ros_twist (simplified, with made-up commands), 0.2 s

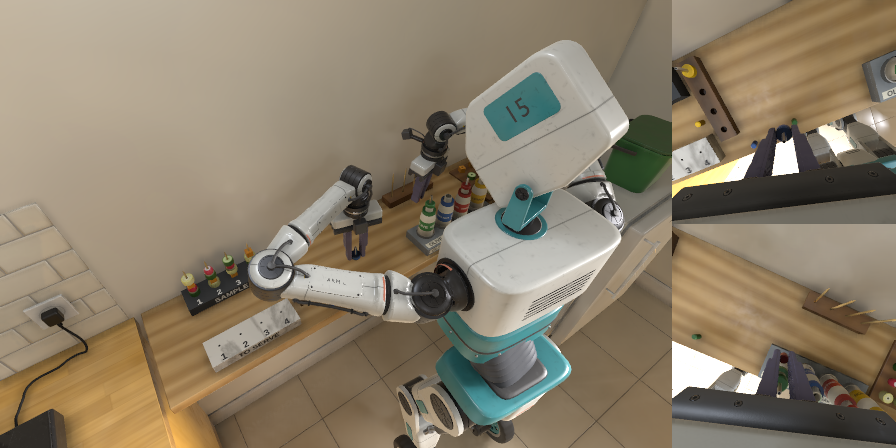R 429 -17 129, 14 6 -99, 37 -93 0, 15. L 341 246 95, 1 1 -100, -14 -99 -1, 28. Base. Camera -282 566 921, 65 -28 -71, -43 -90 -4

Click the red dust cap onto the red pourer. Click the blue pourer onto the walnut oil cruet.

right_twist: {linear: {x: -0.031, y: -0.195, z: 0.123}, angular: {x: 0.00, y: 0.00, z: 0.00}}
right_gripper: {position: 0.000}
left_twist: {linear: {x: -0.027, y: -0.224, z: 0.077}, angular: {x: 0.00, y: 0.00, z: 0.00}}
left_gripper: {position: 0.001}
cmd_vel: {linear: {x: 0.000, y: 0.000}, angular: {z: 0.00}}
